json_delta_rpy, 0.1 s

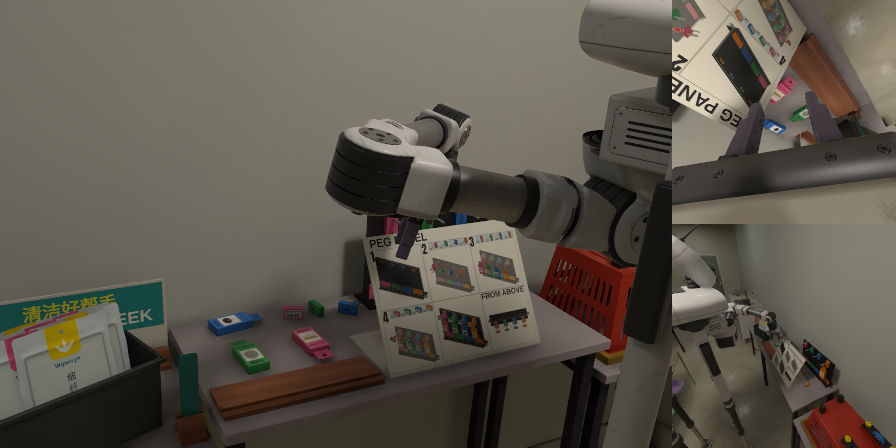R 613 6 248, 23 13 -97, -70 71 -7, 47. Base. Camera -145 892 702, 68 -65 -34, -68 -73 4

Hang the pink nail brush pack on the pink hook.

{"arm": {"position": {"x": 5.8, "y": 15.3, "z": -16.5}, "rotation": {"roll": 2.3, "pitch": -2.9, "yaw": -6.6}}}
